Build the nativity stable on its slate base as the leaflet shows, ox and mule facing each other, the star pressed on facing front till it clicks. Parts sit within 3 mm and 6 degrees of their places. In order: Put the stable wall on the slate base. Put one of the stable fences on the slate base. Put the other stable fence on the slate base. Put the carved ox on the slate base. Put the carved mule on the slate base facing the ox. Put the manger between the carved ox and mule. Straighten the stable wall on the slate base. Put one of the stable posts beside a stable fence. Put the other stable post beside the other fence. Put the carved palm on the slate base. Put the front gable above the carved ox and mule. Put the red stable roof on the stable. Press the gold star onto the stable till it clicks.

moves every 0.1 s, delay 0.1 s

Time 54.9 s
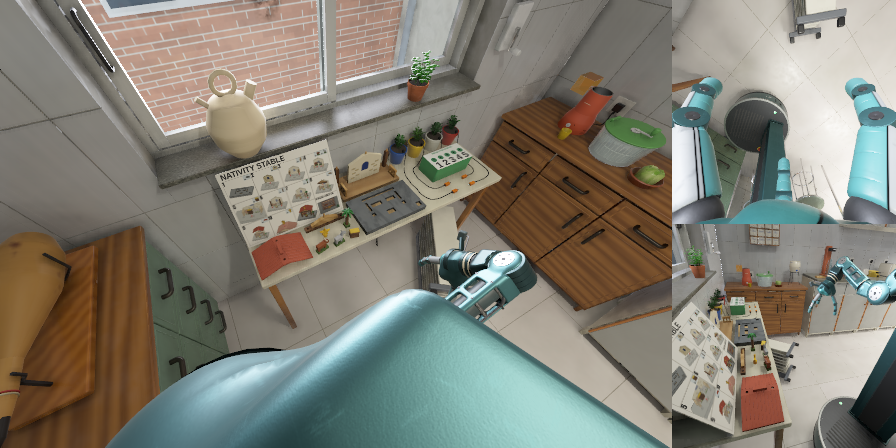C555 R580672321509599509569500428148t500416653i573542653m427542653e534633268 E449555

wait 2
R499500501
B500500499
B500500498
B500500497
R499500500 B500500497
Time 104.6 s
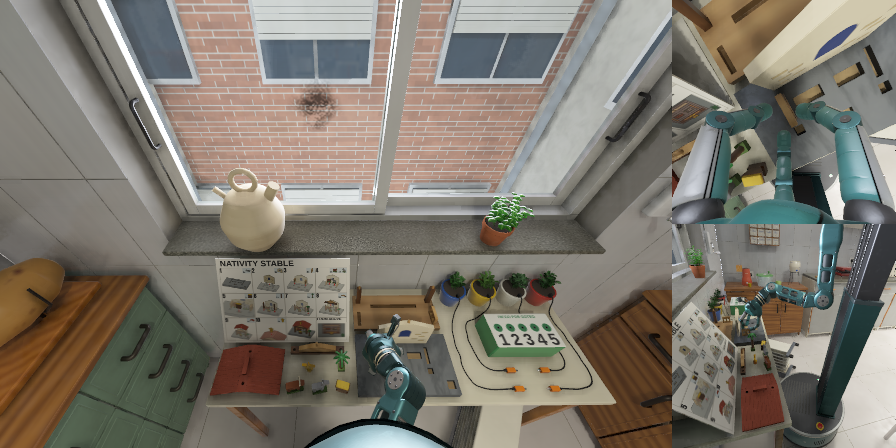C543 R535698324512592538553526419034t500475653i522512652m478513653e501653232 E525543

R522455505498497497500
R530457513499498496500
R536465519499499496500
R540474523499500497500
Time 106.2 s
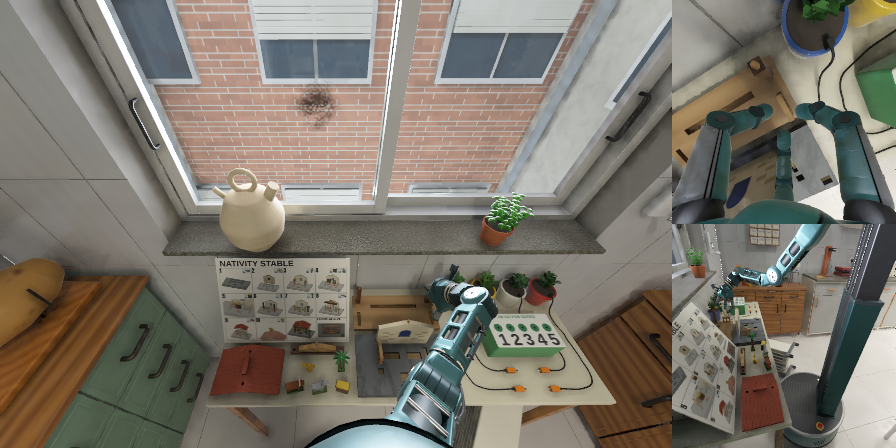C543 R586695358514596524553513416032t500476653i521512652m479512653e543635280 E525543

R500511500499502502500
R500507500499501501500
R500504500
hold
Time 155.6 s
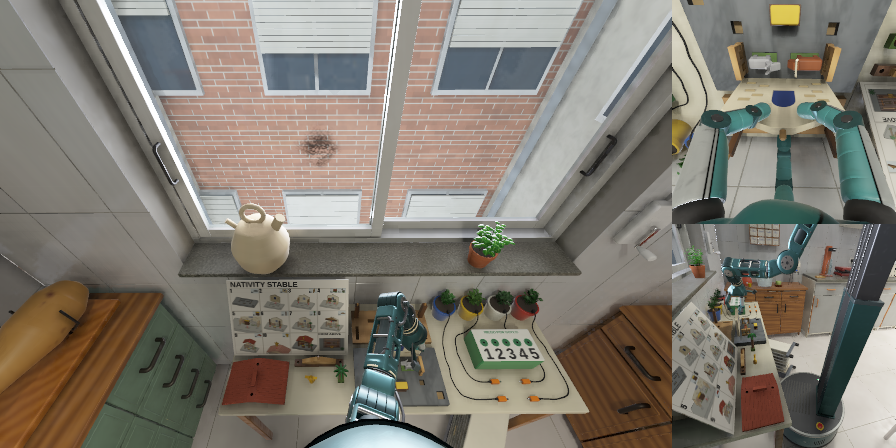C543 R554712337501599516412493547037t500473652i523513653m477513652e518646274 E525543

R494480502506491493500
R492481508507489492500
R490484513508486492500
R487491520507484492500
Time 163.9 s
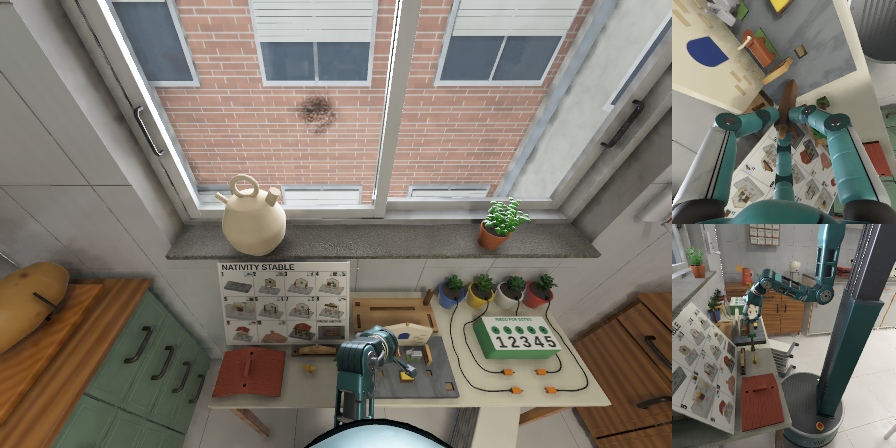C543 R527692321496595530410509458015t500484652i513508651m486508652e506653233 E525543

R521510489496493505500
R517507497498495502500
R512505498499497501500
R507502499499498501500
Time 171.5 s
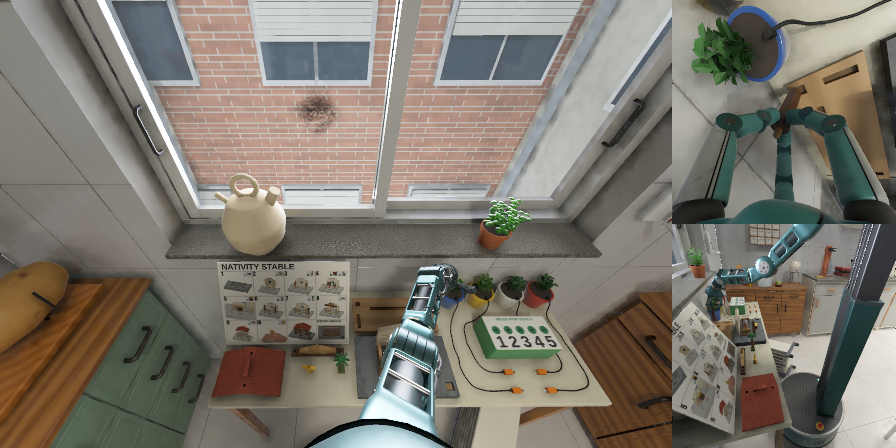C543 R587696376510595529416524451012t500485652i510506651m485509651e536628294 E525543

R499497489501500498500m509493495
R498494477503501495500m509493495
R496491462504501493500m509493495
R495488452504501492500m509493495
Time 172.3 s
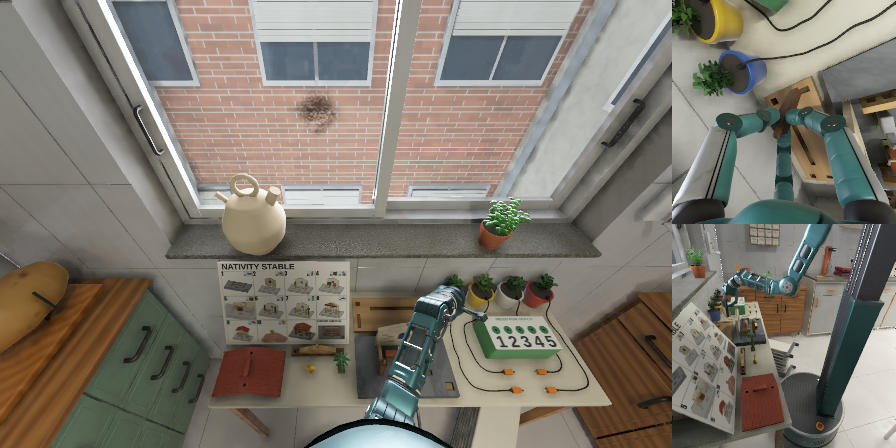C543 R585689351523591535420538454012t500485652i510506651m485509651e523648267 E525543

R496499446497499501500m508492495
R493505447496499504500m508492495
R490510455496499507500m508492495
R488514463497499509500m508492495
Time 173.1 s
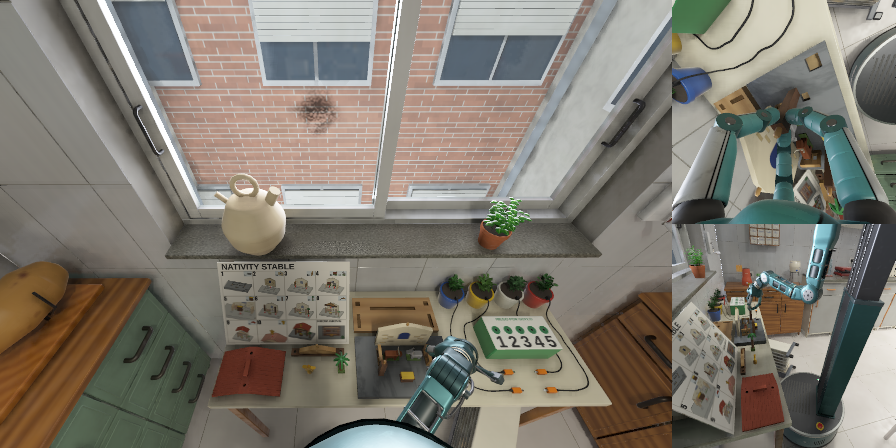C543 R577694316510595529416524451012t500485652i510506651m485509651e510653244 E525543

R495503498t499507497i498499499m507492496
R497501499500500502500t499506497i500500499m506493496
R499501500m506493496
Rm506493496
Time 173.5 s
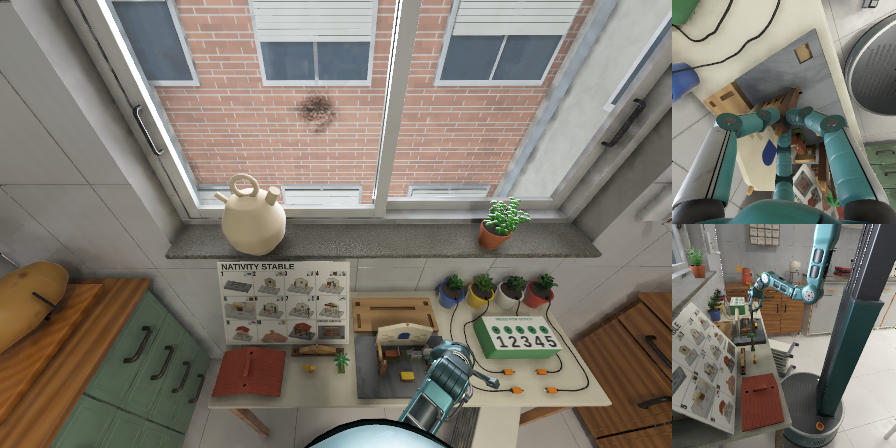C543 R574696315505596529415519451013t500485652i510506651m485509652e510653244 E525543

Ri499499500m506493496
Rm506493496
Rm506493496
R500500500m506493496
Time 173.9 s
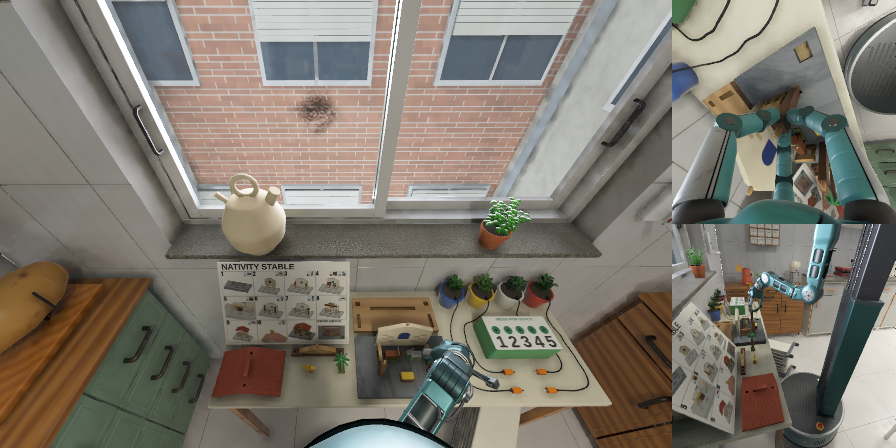C543 R574696315505596529415519451013t500485651i511506651m485509651e510653244 E525543

Rm506493496e499493499
R500501500m506493496e498487498
Rm506493496e498483498
Rm506493496e498483499
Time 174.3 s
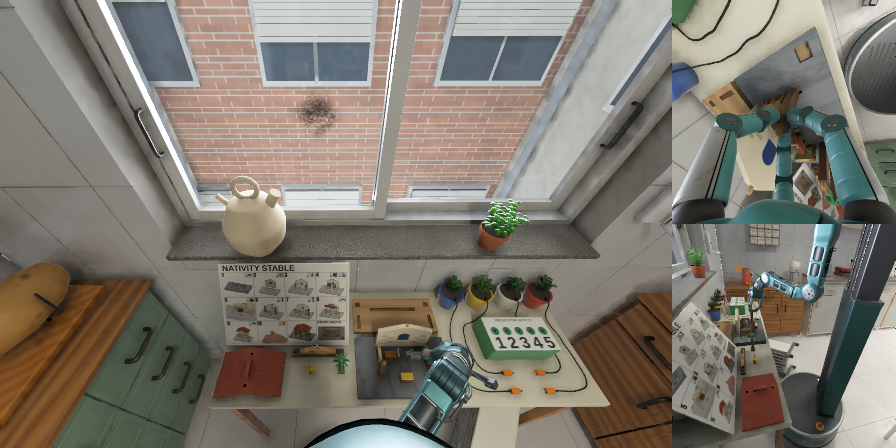C543 R574699315505596529415519451013t500485651i511506652m485509651e510653244 E525543

R500500500m506493496e499482499
Rm506493496e499484499
R500499500m506493496e499487499
Rm506493496e499491499
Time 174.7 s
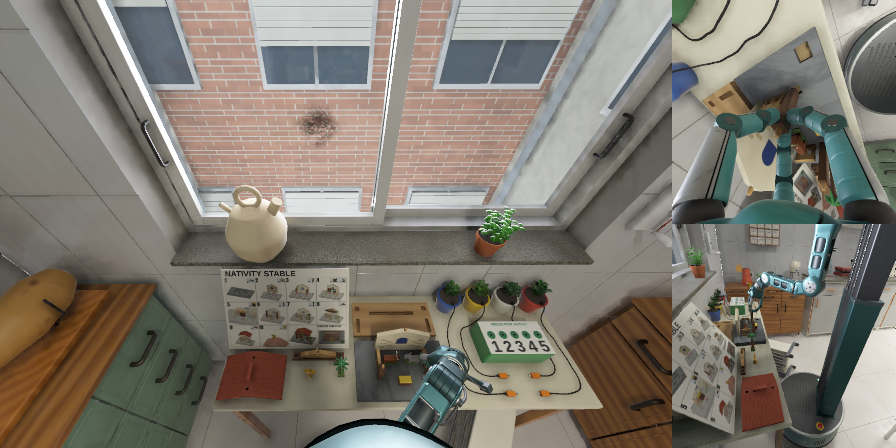C543 R574706315504596529415519451013t500485651i511506652m485509651e509653244 E525543

Rm506493496
Rm506493496
Rm506493496
Rm506493496
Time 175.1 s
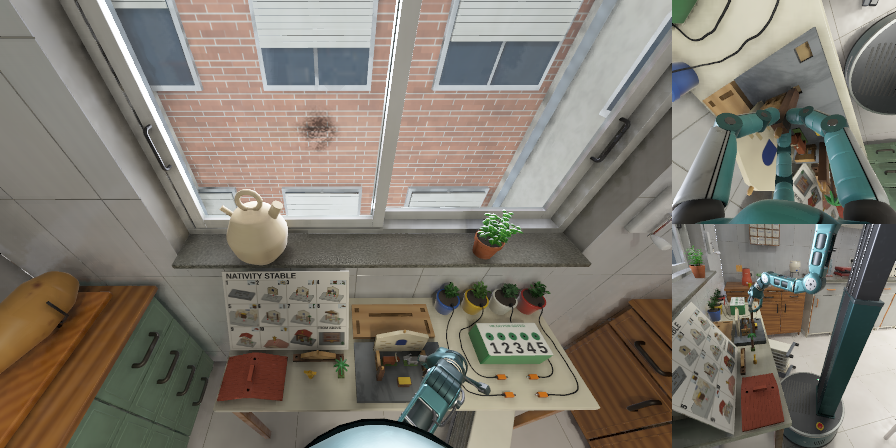C543 R574708315505596529415519451013t500485651i511506652m485509651e509653244 E525543

Rm506493496
Rm506493496
R500500500498500500500m506493496
R500501500496500500500m506493496
R500503500m506493496
R500505500m506493496
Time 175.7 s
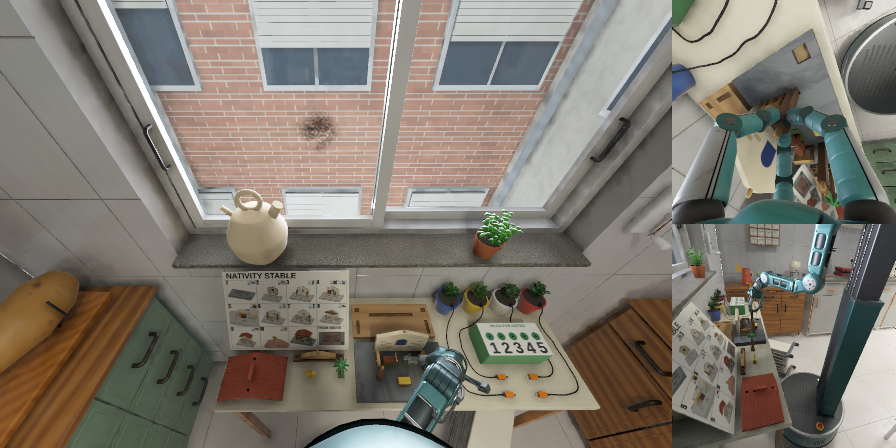C543 R574709315505597526415517450013t500485651i511506652m485509651e510653244 E525543

R500506500499500500500m506493496
R500506500m506493496
R500507500m506493496
R500506500m506493496
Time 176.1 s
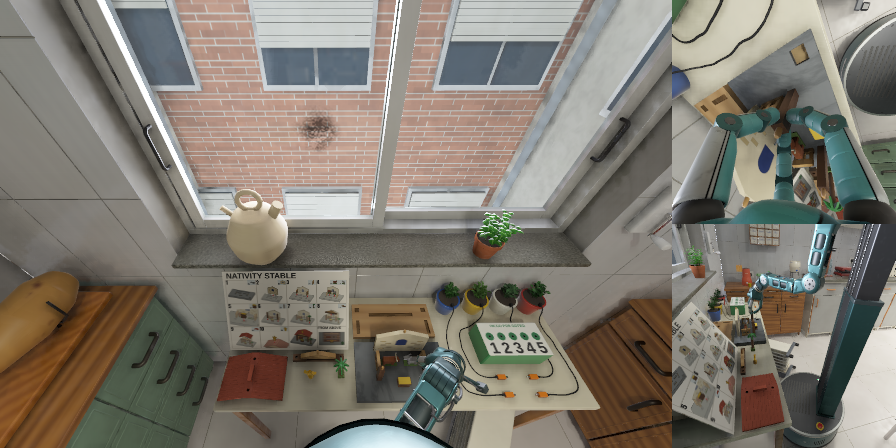C543 R574711315505597524415517450013t500485651i511506652m485509651e510653245 E525543

R500503500m506493496
R500501500m506493496
R500501500m506493496
Rm506493496
Rt500504498m505494497
Rt500501499i499500500m502498499
Rt500499500i501500500m499500500
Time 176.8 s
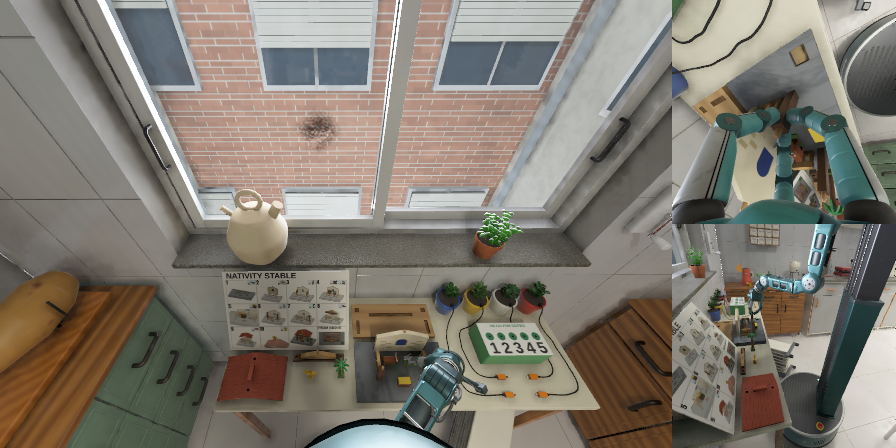C543 R574712315505597525415517450013t500485651i511506652m485509651e511653245 E525543

Rt500499500i501501500m499501500
R500500500t500498500i502501500m498501500
Rt500498500i503502500m498501500
R499498501500501499500t500494500i507504500m495503500
R494492503502502496500t500489501i513507501m490506501
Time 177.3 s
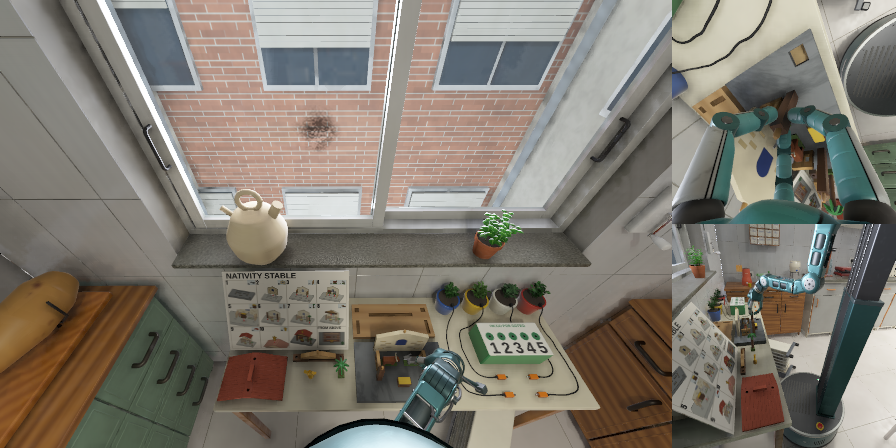C543 R574712315505597524415517450019t500482652i513507652m482510651e510653245 E525543

R487486506503504494500t500484501i517510501m486508501
R475485506504506494500t500482501i518510501m483510501
R464486505505507495500t500485500i514508500m487508500
R455489502505508498500i509505500m493504500
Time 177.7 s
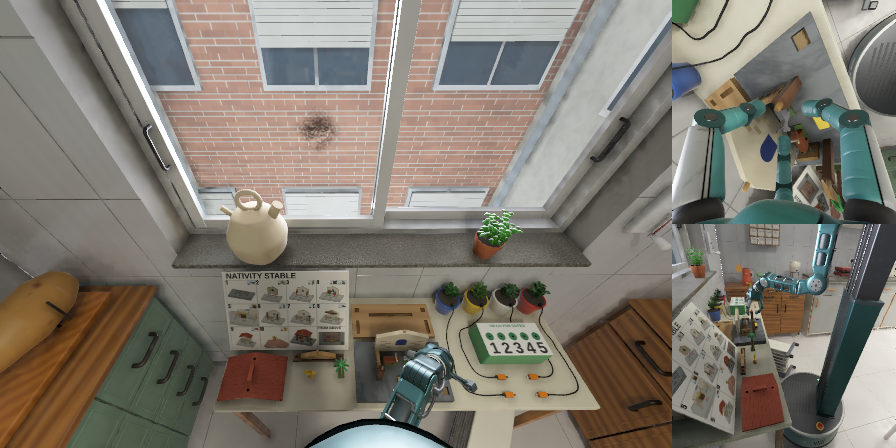C543 R567707317514595528413526457057t500463653i531518653m467519653e506653240 E525543

R450491500504509501500
R449493500503509504500
R448495501502509507500
R447497503500510509500
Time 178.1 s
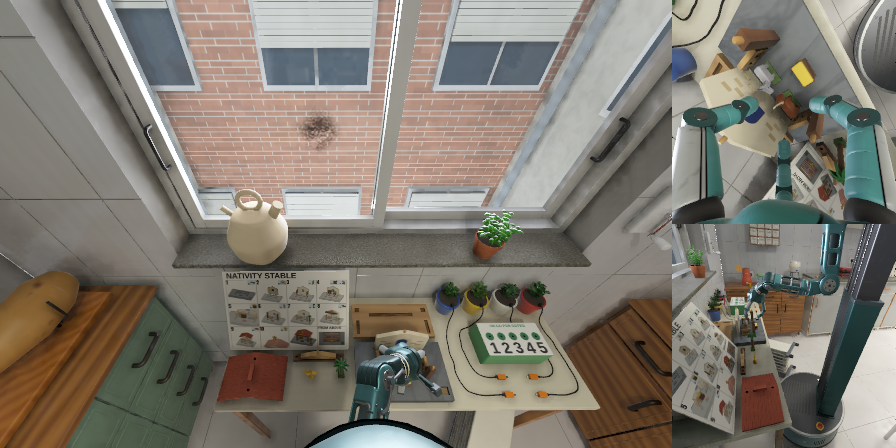C543 R546703317517593531408526470069t500457652i537521653m463522652e504652230 E525543

R447499505497510509500
R449501506494510510500
R452504506491510510500
R457506506488510509500
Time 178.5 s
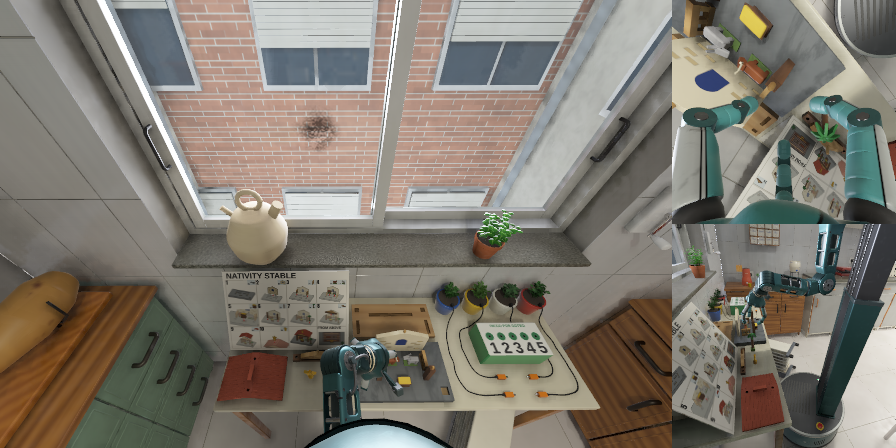C543 R524703319510596526402514483069t500457652i537521653m463522652e507653234 E525543

R462507505486509508500
R470507504486507506500
R478506503489505505500
R485505502492504504500
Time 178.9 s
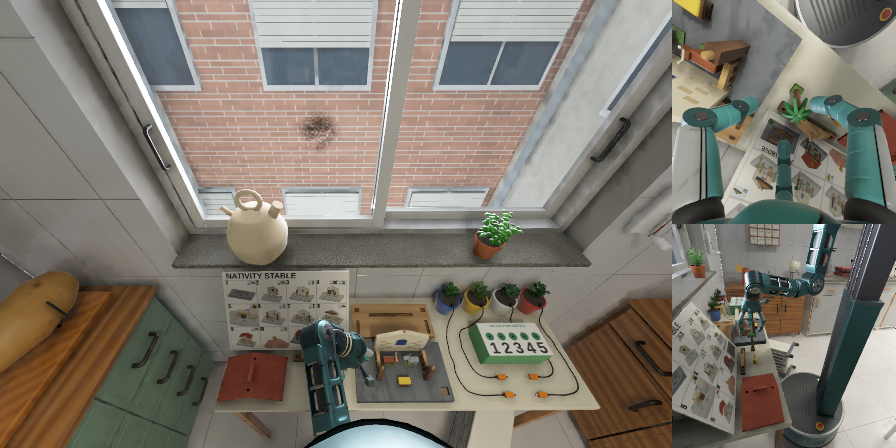C543 R509706320503600507400504494069t500457652i537521653m463522652e505653249 E525543

R490504500494503502500
R494502500
R497501501499500501500
R499501500
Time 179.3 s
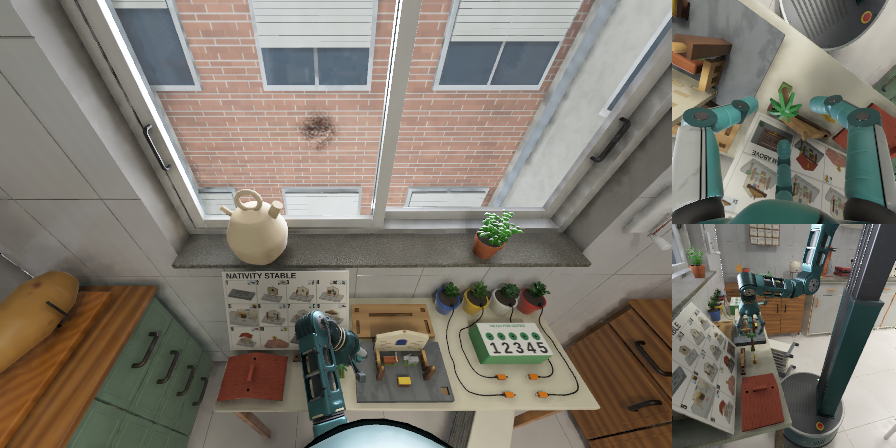C543 R505707320501600501400501498069t500457652i537521653m463522652e503652255 E525543

hold
hold
R501510500t500505500i496497500m504497500
R501521499
R501526499t500505500i496497500
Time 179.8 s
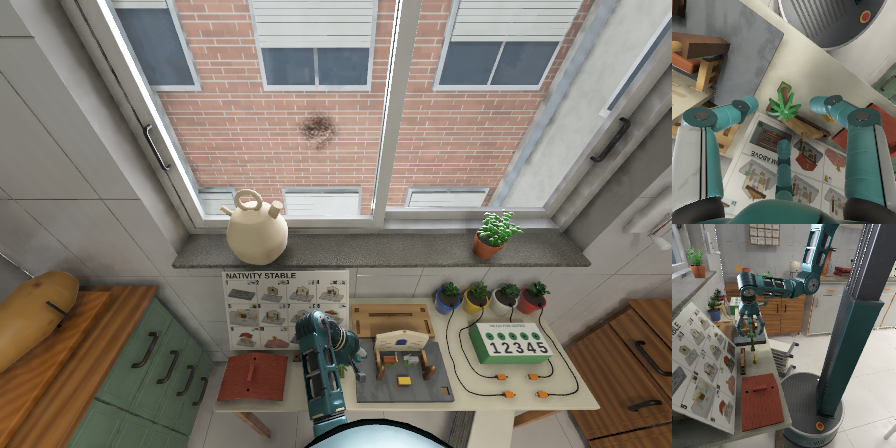C543 R505709320500600500400500497068t500458652i537521653m463521653e503652255 E525543

R500526500t500505500i496497500m504497500
R500525500500500501500t500505500i496497500m504497500
R500523500t500505500i496497500m504497500
R500517500t500505500i496497500m504497500
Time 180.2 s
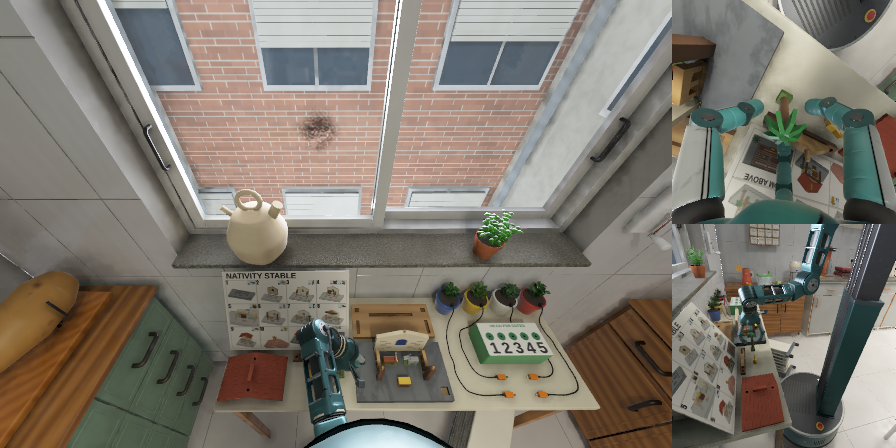C543 R505720319500600500400500497055t500465652i531518653m468518653e503652256 E525543

R500510500t500505500i496497500m504497500
R500505500t500505500i496497500m504497500
Rt500505500i496497500m504497500
R500500500t500505500i496497500m504497500
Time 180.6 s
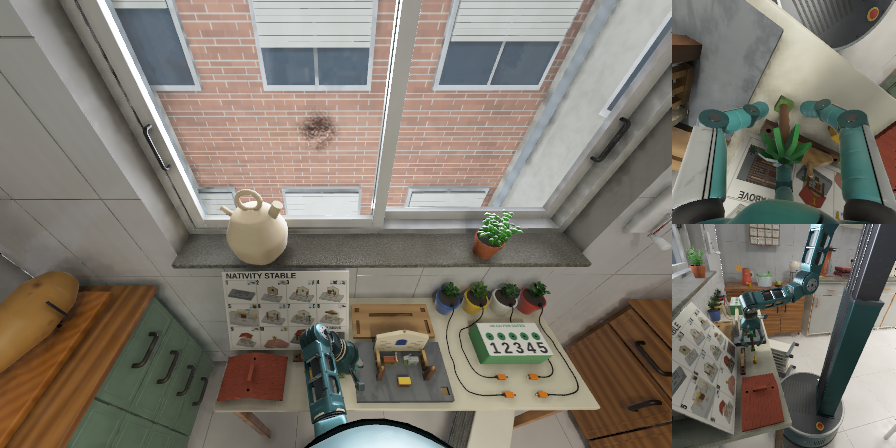C543 R505725319500600500400500497043t500471652i526515653m473515653e503652257 E525543

Rt500505500i496497500m504497500
Rt500505500i496497500m504497500
Rt500505500i496497500m504497500
Rt500505500i495497500m504497500
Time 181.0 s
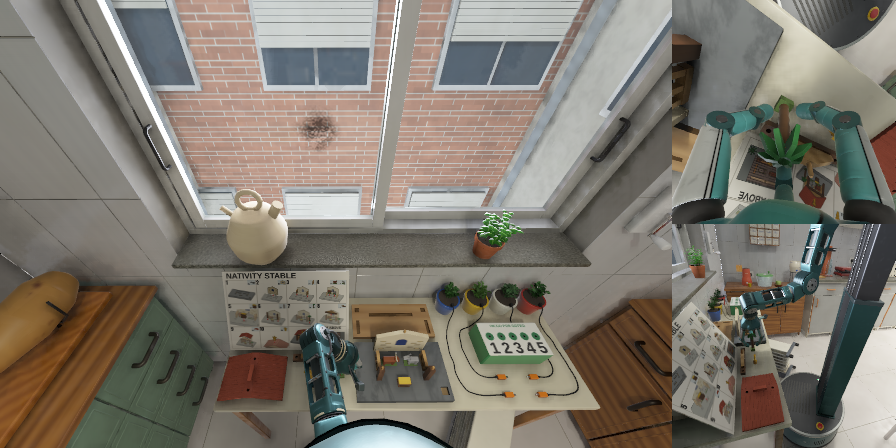C543 R505725320500600500400500497032t500477652i521512653m478513653e503652257 E525543

Rt500505500i495497500m505497500
Rt500505500i495497500m505497500
Rt500505500i495497500m505497500
Rt500505500i495497500m505497500
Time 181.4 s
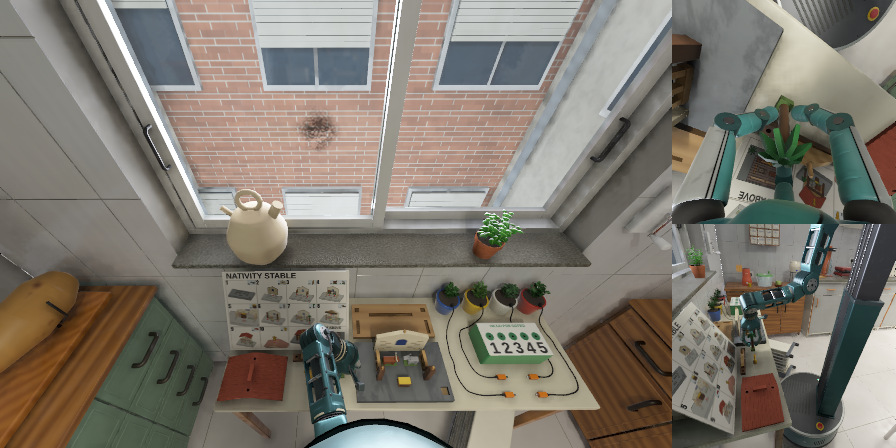C543 R505725320500600500400500497019t500483652i516509653m483510653e503652257 E525543

Rt500505500i495497500m505497500
Rt500505500i495497500m505497500
Rt500503498i495497497m504497497
Rt500507495i489494493m510494493
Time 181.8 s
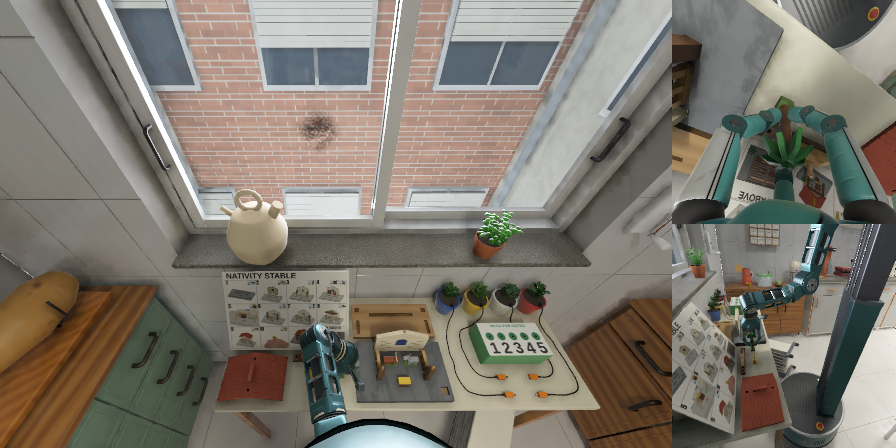C543 R505725320500600500400500497011t500488653i512507654m487507654e503652257 E525543

R500499500t500512492i483490488m516491489
R500493500m516491490
R500487500
R500487500
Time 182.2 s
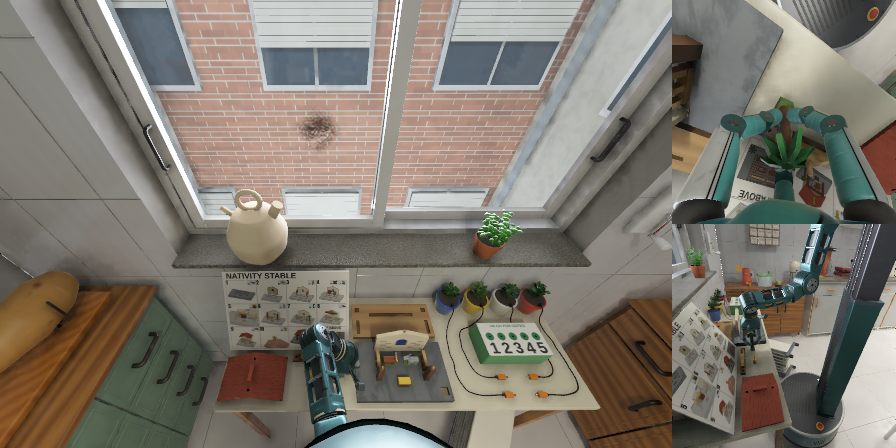C543 R505724319500600500400500497008t500489651i511506652m488507652e503652256 E525543

R500490500
R500494500
hold
hold
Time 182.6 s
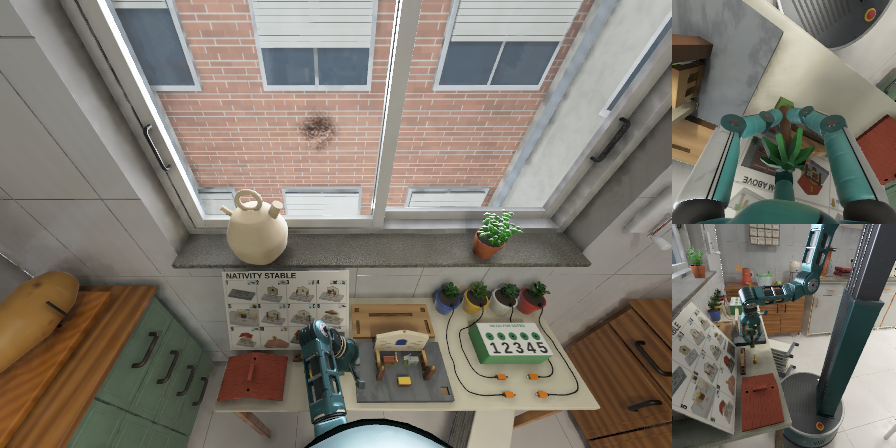C543 R505720320500600500400500497008t500489651i511506652m488507652e503652256 E525543

hold
R507496494505503499500
R515492487511506498500
R522489480514508497500
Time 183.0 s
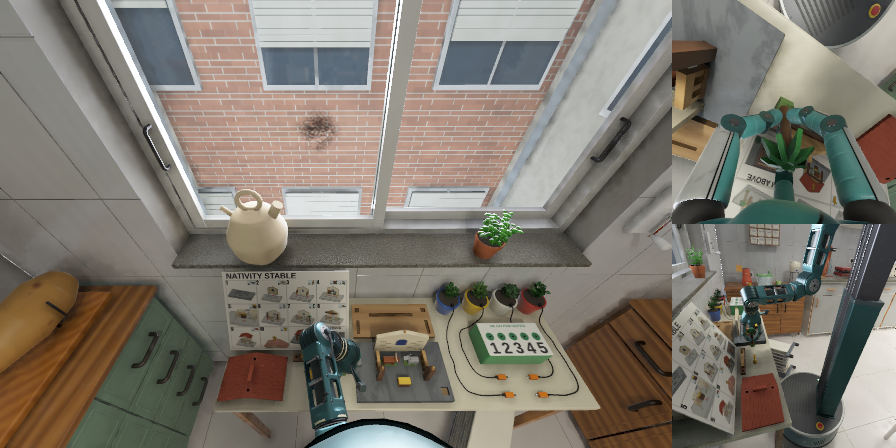C543 R508719318501600505400501500008t500489651i511506652m488507652e504652253 E525543

R525488478515510497500
R531490475513511498500
R537492474510513498500
R542493476506513497500
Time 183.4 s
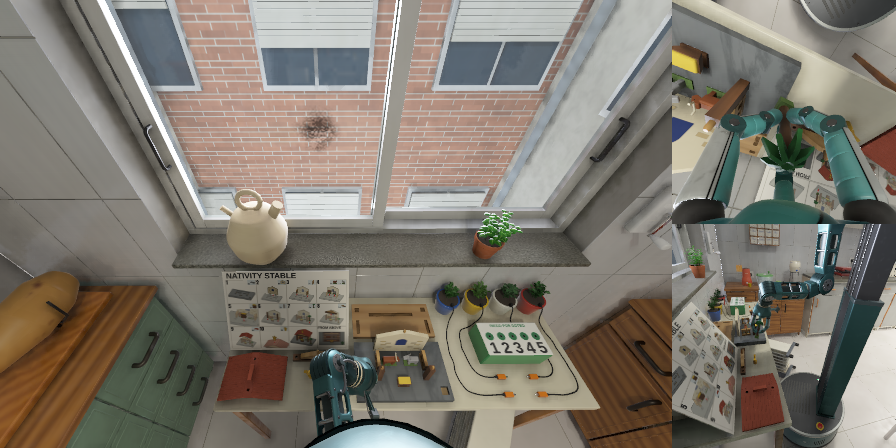C543 R519714309506597524401502515008t500489651i511506652m488507652e508653235 E525543

R546493479503513496500
R549495484501510495500
R551498489499506495500
R552500492497500494500
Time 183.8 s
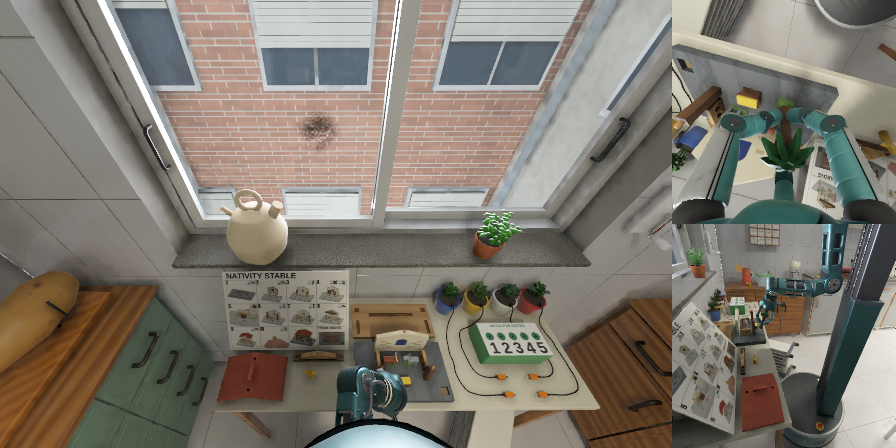C543 R540711301515595527405506531008t500489651i511506652m488507652e505652226 E525543

R553502494497496494500
R553503496496492495500
R553503498494490497500
R551504501491489500500
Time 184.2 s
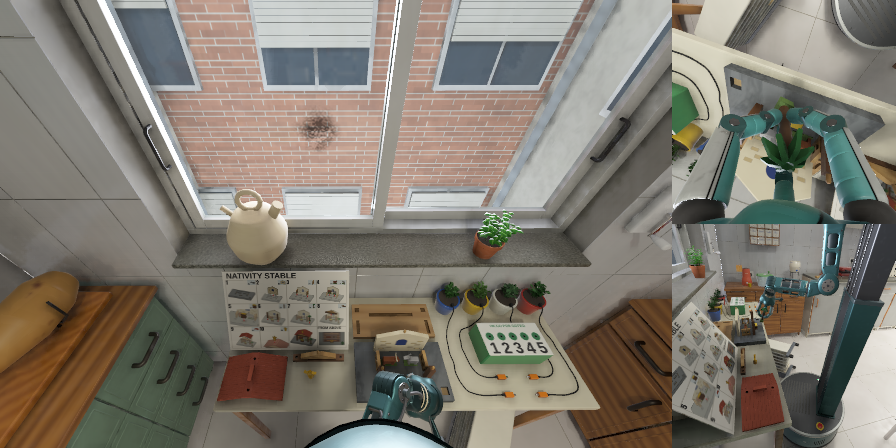C543 R562712298519595523404513524008t500489651i511506652m488507652e502652231 E525543

R549505505490489504500
R543506510489490507500
R535507513489491509500
R525507515491493509500
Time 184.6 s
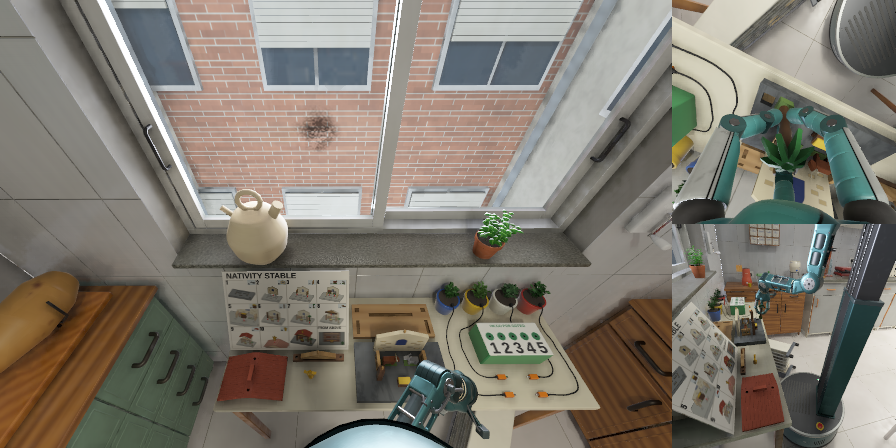C543 R581715301509599511401508508008t500489651i511506652m488507652e511653246 E525543

R517506514493495508500
R510505511495497505500
R506503507496498503500
R503502504498499502500
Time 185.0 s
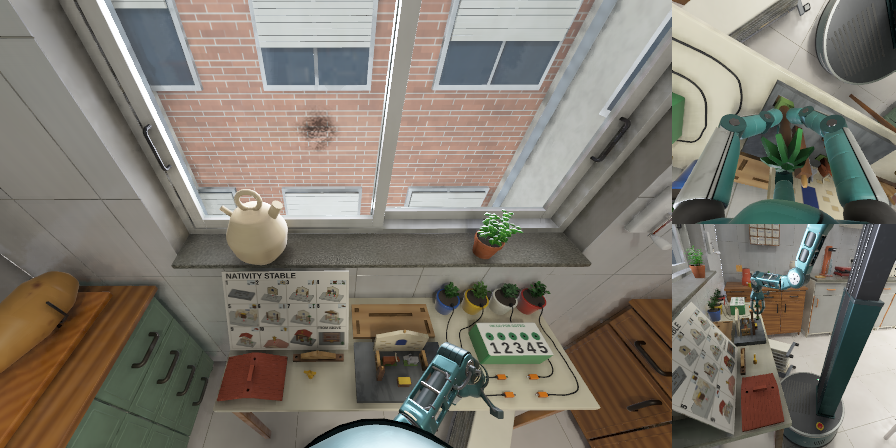C543 R587718306498600502400498501008t500489651i511506652m488507652e524650258 E525543

R501501502
hold
R500500501
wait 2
R499502500
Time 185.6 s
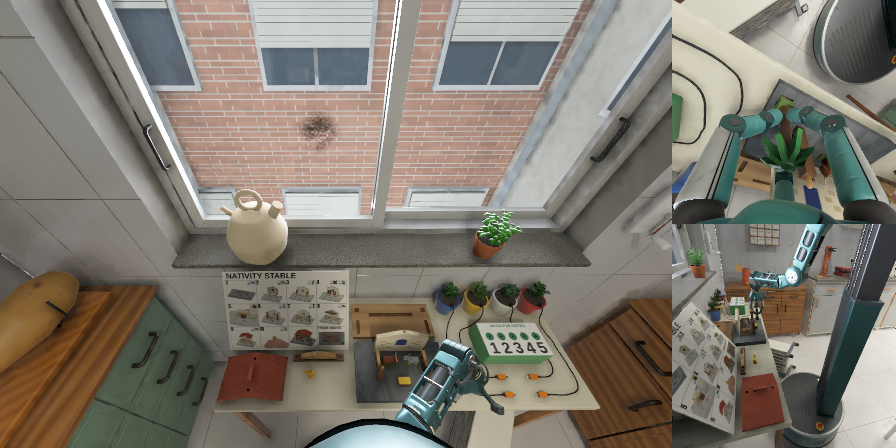C543 R588718307496600500400496500008t500489651i511506652m488507652e526649260 E525543

R499504500500501500500
R499505500
R500505500
R500506500
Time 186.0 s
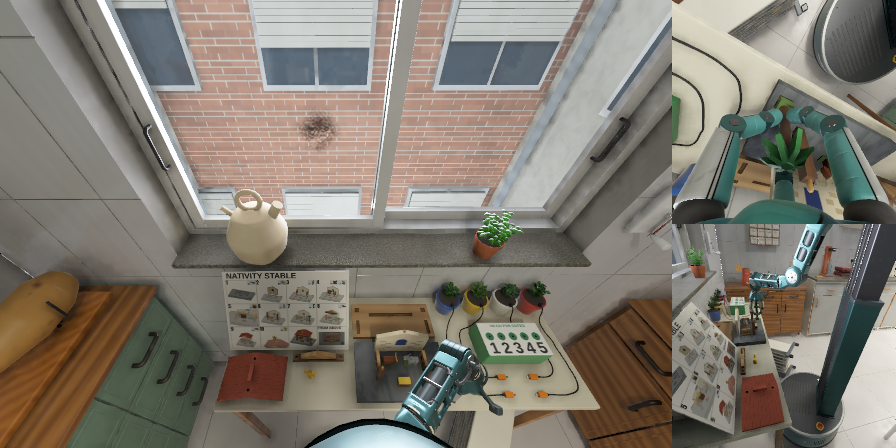C543 R587720307496600500400496501008t500489651i511506652m488507652e526649261 E525543

R500507500
R500507500
R500506500
hold
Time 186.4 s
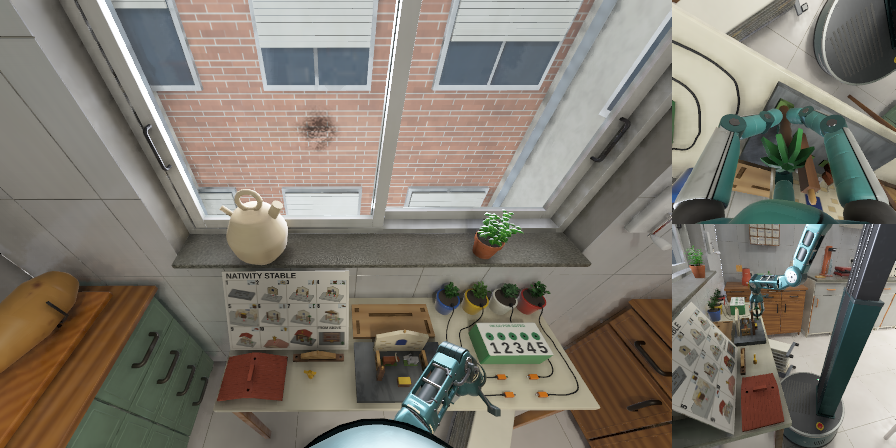C543 R587722307496600500400496501008t500489651i511506652m488507652e527649261 E525543

R500501500
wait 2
Rt500505498i492495496m508495496
Rt500499500i499500500m501500500
Ri501500500m499500500
R500500500t500499500i501501500m499501500
Rt500498499i502501499m498501499
